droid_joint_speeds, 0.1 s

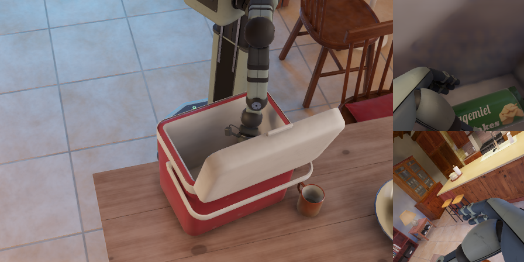R joints 154 35 94 108 63 3 67, 434 1 764, 41 91 -10, 89 -42 -16, 81, tips 13 -10 103, 18 89 104, 3 90 105, -11 90 102. L joints 123 30 -24 106 -11 22 60, 475 460 146, 50 -38 -78, -17 -93 34, 81, tips 12 10 103, 18 -85 105, 3 -88 105, -10 -88 102. Torso joints 806. Camera 1388 1081 1727, -48 -40 -78, -68 73 4

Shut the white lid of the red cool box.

[0.00, -0.01, 0.00, -0.01, 0.00, 0.00, 0.00, 0.00, 0.000, 0.000, 0.000, 0.000, 0.000, 0.000, 0.000, 0.000, 0.000, 0.000, 0.000, 0.000, 0.59, -0.10, -0.23, 0.50, -0.11, 0.51, -0.19, 0.00, 0.000, 0.000, 0.000, 0.000, 0.000, 0.000, 0.000, 0.000, 0.000, 0.000, 0.000, 0.000, -0.001]
